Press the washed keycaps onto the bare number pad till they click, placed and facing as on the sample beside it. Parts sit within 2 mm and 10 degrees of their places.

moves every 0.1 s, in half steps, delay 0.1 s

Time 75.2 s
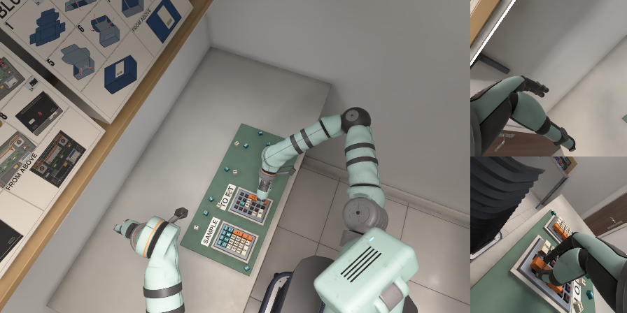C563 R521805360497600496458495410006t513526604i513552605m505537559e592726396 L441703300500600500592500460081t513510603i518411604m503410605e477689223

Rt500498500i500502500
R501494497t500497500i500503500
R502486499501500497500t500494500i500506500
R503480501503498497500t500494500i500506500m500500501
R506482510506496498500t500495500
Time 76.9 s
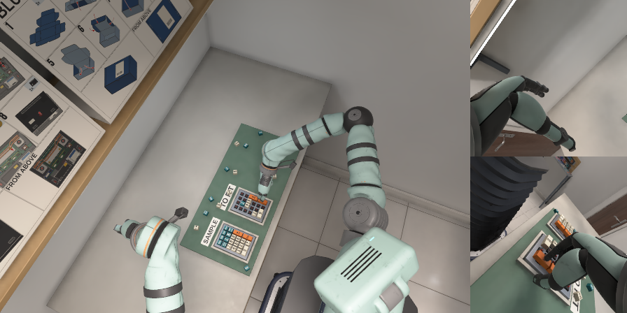C563 R522803365500600499459499409017t512518604i513559605m505536562e593725395 L441703300500600500592500460081t513510603i518411604m503410605e477689223

R500520500i499502500
R501520502i499503501
Ri499505502
hold
Ri499507502
Ri499508502
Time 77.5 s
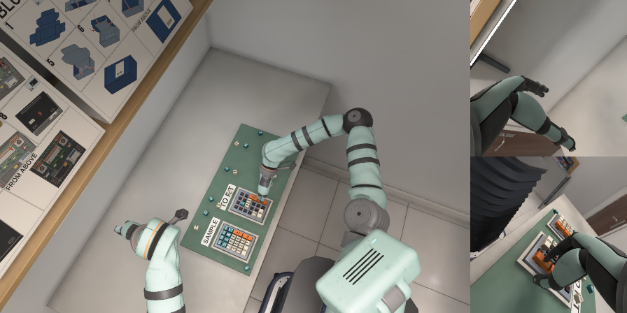C563 R522804364499600498459498409016t512518604i513557604m505536562e592726395 L441703300500600500592500460081t513510603i518411604m503410605e477689224

R504516505
R503500503i499509503
R504484505504498499500i499509503
R506476510504492499500
R514476520503486501500i500499499
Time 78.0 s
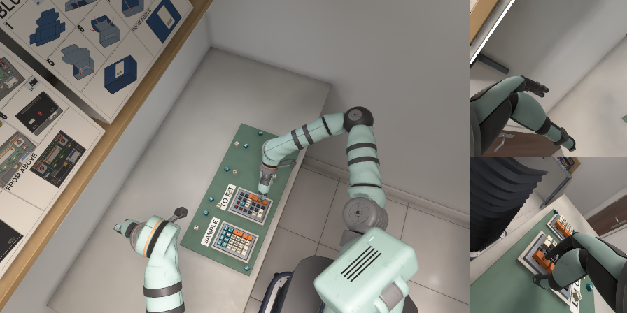C563 R523801366500600499462499408021t512518604i512566607m505536562e593724395 L441703301500600499592500460081t513510603i518411604m503410605e477689224

R527484541503476501500i500495498
R537494561502464499500
R538512569500460500500i500497499e490510502
R535526568500462500500e480514504
R527526552502470499500
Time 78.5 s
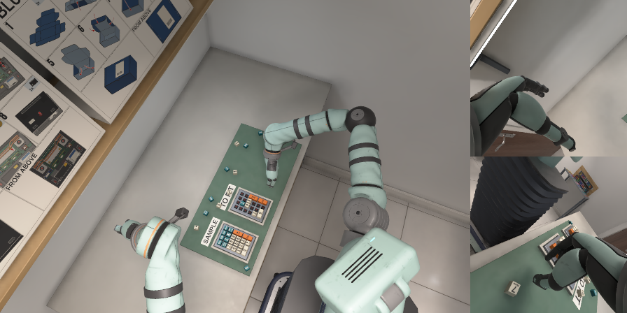C563 R531803383499600499492499400018t512518604i512561605m505536562e593725395 L441703300500600500592500460081t513510603i518411604m503410605e477688223

R519522531502480499500
R510512513
R504500500502498499500
hold
hold
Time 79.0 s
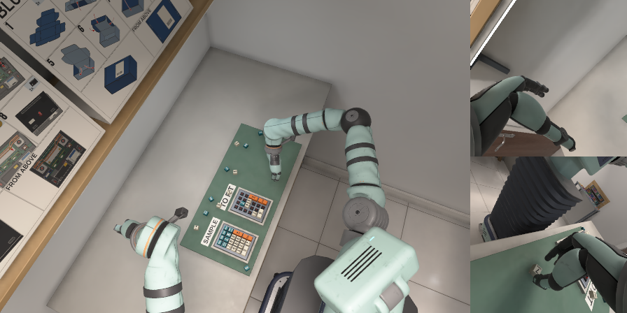C563 R534806387500600500501500400018t512518604i512561605m505536562e592727396 L441703300500600500592500460081t513510603i518411604m503410605e477688223

R501510497500498500500t500502500i500498500
R501520497500496500500t500504500i500496500
R501516497t500504500
R501508497t500504500i500496500
R500502496t500504500i500496500
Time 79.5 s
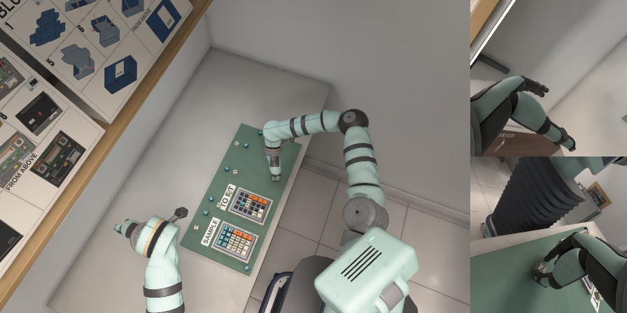C563 R534810387500600500503500400012t512522604i513557605m505536562e591729396 L441703300500600500592500460081t513510603i518411604m503410605e477689223

Rt500504500i500496500
Rt500504500i500496500
Rt500504500i500496500
R501496497t500504500i500496500
R501492497t500501500i500498500
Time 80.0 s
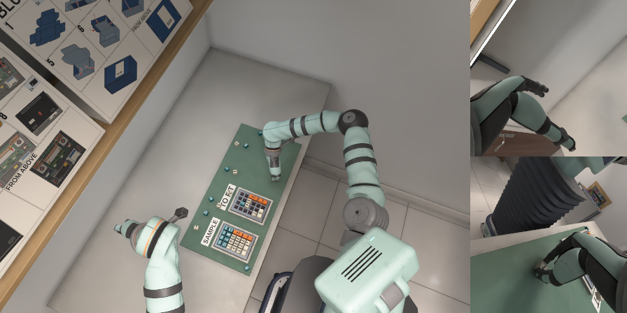C563 R534810387500600500503500400005t513527605i513552606m505536562e591729396 L441703300500600500592500460081t513510603i518411604m503410605e477689223

R501482497t500503499i500497499m500500499
R500470496500498500500m500500498
R493460488500490500500t501505499i501496499
R482458475500480500500m500500498
R466462455500464500500m500500498
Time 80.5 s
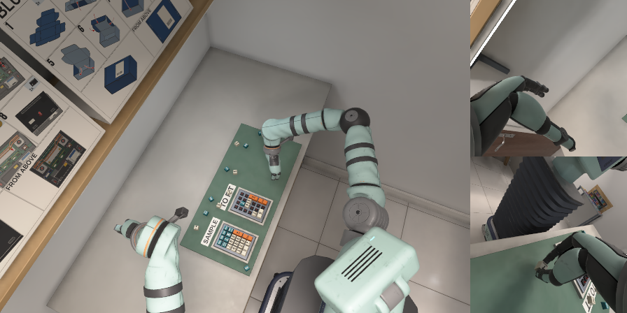C563 R532803384500600500511500401004t513527605i513552605m505536560e590726396 L441703300500600500592500460081t513510603i518411604m503410605e477689223

R453470439500448500500t500504499
R445484429500440500500
R441494426500438500500e401520487
R443496426500438500500
R444496427500438500500
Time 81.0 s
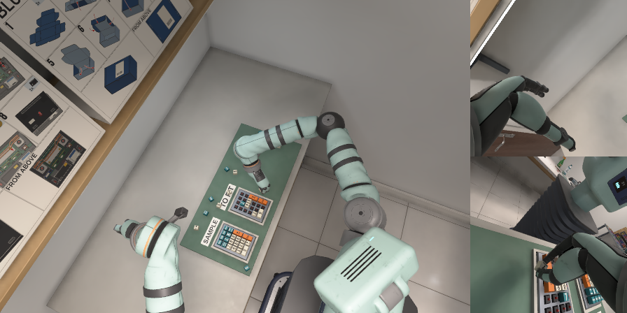C563 R517799366500600500562500422004t513528605i513552606m505536559e567731393 L441703300500600500592500460081t513510603i518411604m503410605e477689223

R447496429500440500500
R451498433500444500500
R463508450501458502500
R477516468501474502500
R492510484
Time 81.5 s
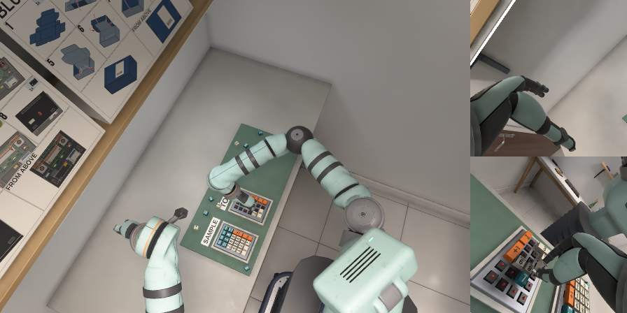C563 R504801351500600500590500457004t513528605i513552606m505536559e546735383 L441703300500600500592500460081t513510603i518411604m503410605e477689223

R500502496500498500500
hold
R502496499
R500498500t501503499i500497499m500500499
R499508503499502496500t500501500i500499500m500500499
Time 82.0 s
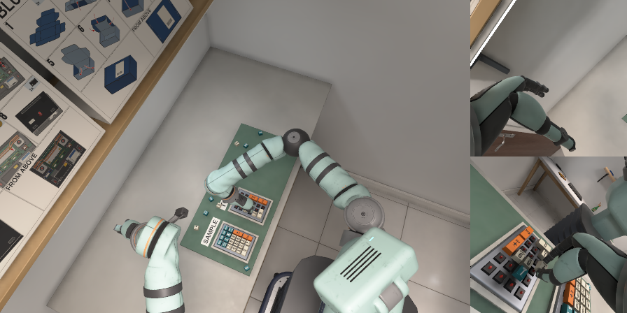C563 R504802351500600500591500458004t513528605i513552605m505536559e545736383 L441703300500600500592500460081t513510603i518411604m503410605e477689223

R500518504498502494500t500499500i500501500m500500501
R501514502499500496500t500499500i500501500m500500501
R502504499t500498500i500502500
R502498499t500497500i500503500
Rt500494500i500506500
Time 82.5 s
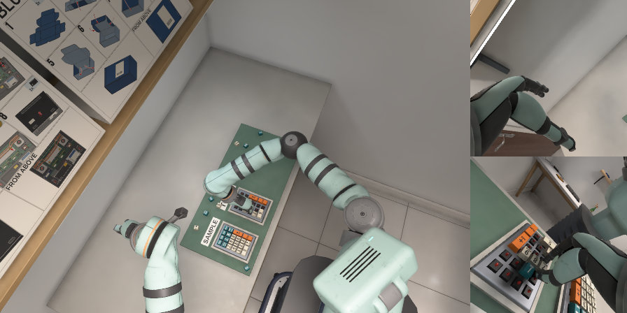C563 R504805352503600498590496457008t513525605i513554606m505536559e544738382 L441703300500600500592500460081t513510603i518411604m503410605e477689223

R499488498501500502500t500493500i500507500m500500502
R497480499501498504500t500493500
R488482502501496504500
R478488504501496504500t500498500m500500501
R478494504m500500501
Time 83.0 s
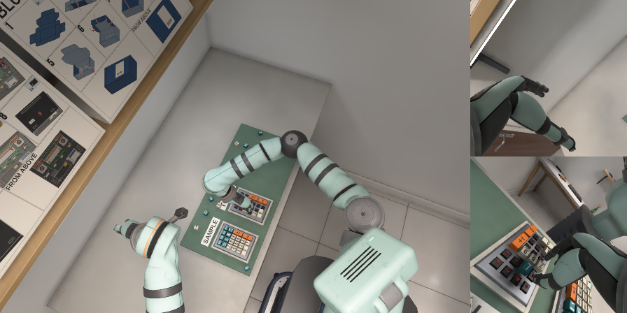C563 R501802353501600499591499459019t512518605i513561606m505536561e543737381 L441703300500600500592500460081t513510603i518411604m503410605e477689223

R486498501
R494498500503500501500i499499500
hold
hold
hold
R502504499
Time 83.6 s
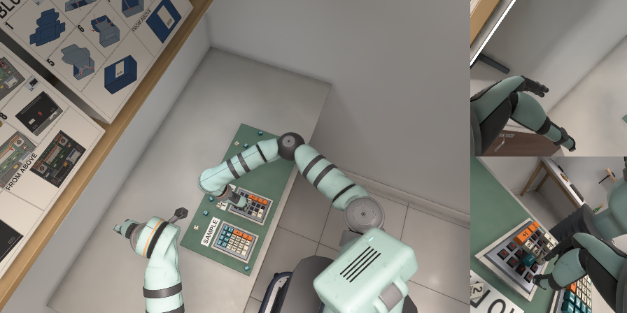C563 R499802353500600500592500460019t512517605i512561606m506536562e541737380 L441703300500600500592500460081t513510603i518411604m503410605e477689223

R501510497
R501512497
R502518499
R502520499
R501522502i500502500
